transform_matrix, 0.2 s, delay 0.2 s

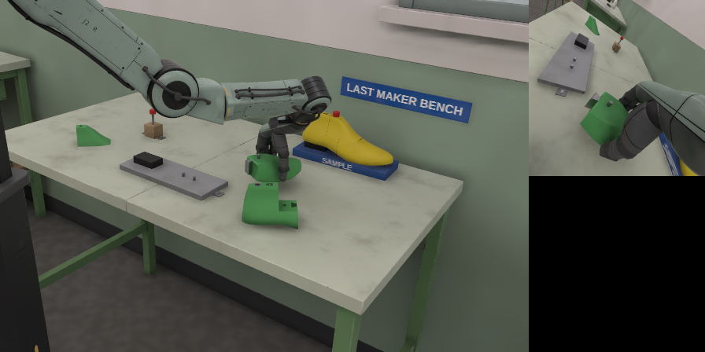R 553 -392 62, 0 0 -100, 73 68 0, 82, tips 21 8 149, 27 109 152, 4 109 150, -16 108 145. Base. Camera -720 -626 650, 89 18 -43, 22 -97 5
matrix: -0.683 0.730 0.003 0.553 0.730 0.683 -0.002 -0.392 -0.004 0.001 -1.000 0.062; gripper: 0.082; thumb: 0.021 0.008 0.149; index: 0.027 0.109 0.152; middle: 0.004 0.109 0.150; ring: -0.016 0.108 0.145
base: 0.000 0.000 0.000

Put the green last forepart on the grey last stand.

matrix: -0.544 0.839 -0.003 0.547 0.839 0.544 0.001 -0.362 0.003 -0.001 -1.000 0.090; gripper: 0.067; thumb: 0.021 0.044 0.145; index: 0.027 0.096 0.153; middle: 0.005 0.089 0.147
